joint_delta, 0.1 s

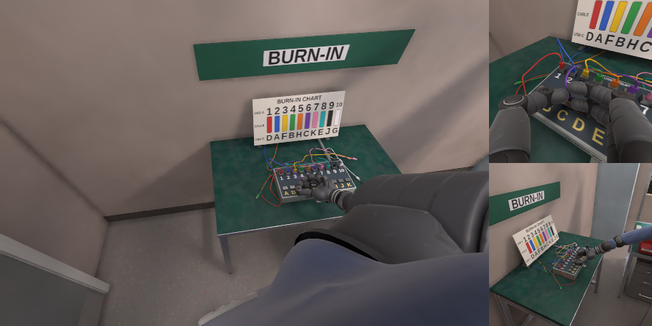R joints -50 36 21 112 -9 -2 133, 454 -612 91, 88 4 -46, 2 -100 -4, 0, tips 0 -14 159, 15 5 160, -15 12 161. Torso joints 940. Base. Head -35 50. Camera 113 -53 952, 53 -36 -77, -57 -82 0

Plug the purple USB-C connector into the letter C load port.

R501502503492490516542501t500504498i500499500m500495498 B500500500 E501500
